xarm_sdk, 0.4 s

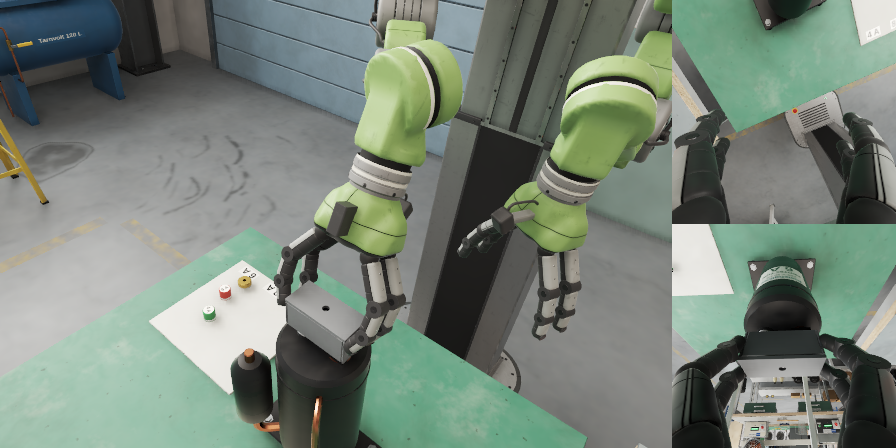R 570 58 270, 43 1 -90, -1 100 0, 80, tips 19 -50 147, 18 46 147, -18 46 147, -18 -50 146. L 342 180 237, 7 -8 -99, -41 -91 5, 126, tips 18 74 147, 18 -74 147, -18 -74 147, -18 74 147. Base. Camera 835 269 659, -62 -49 -61, -65 76 5
right.set_servo_cartesian([570.1, 57.7, 270.1, 179.7, 25.3, -179.7])
right.set_gripper_position(540)
right.move_thumb(18.7, -49.9, 147.3)
right.move_index(18.4, 46.3, 146.7)
right.move_middle(-18.4, 46.5, 146.7)
right.move_ring(-18.4, -49.5, 146.4)
left.set_servo_cartesian([342.2, 179.6, 236.6, 177.1, -5.6, -23.8])
left.set_gripper_position(850)
left.move_thumb(18.4, 74.0, 146.6)
left.move_index(18.4, -74.1, 146.5)
left.move_middle(-18.4, -74.1, 146.5)
left.move_ring(-18.4, 74.1, 146.5)
base.move(0.0, 0.0, 0.0)

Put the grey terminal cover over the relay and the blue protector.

right.set_servo_cartesian([570.3, 57.7, 255.6, 179.7, 25.3, -179.6])
right.set_gripper_position(443)
right.move_thumb(18.8, -35.0, 146.9)
right.move_index(18.4, 20.9, 143.9)
right.move_middle(-18.4, 21.0, 143.8)
right.move_ring(-18.4, -19.1, 142.9)
left.set_servo_cartesian([342.3, 179.7, 236.5, 177.2, -5.6, -23.8])
